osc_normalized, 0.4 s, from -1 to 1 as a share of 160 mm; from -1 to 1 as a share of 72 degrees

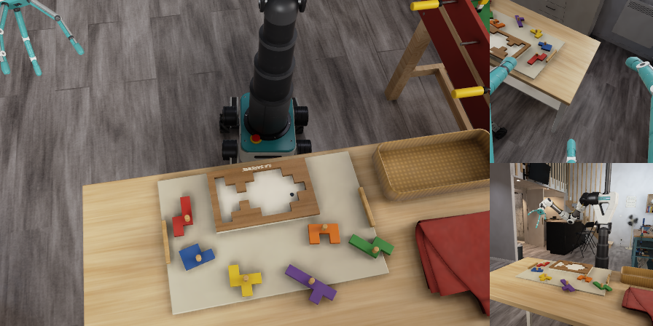R 309 -606 341, 75 33 -57, 26 -94 -20, 175, tips 0 -96 200, 83 48 200, -83 48 200. Base. Camera 1021 -156 1199, -46 3 -89, 1 100 3

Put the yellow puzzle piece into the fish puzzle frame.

[-0.005, -0.019, -0.009, 0.003, -0.001, 0.000, -1.00, 0.000, 0.000, 0.000, 0.000, 0.000, 0.000, 0.000, 0.000, 0.000, 0.052, 0.047, 0.000]
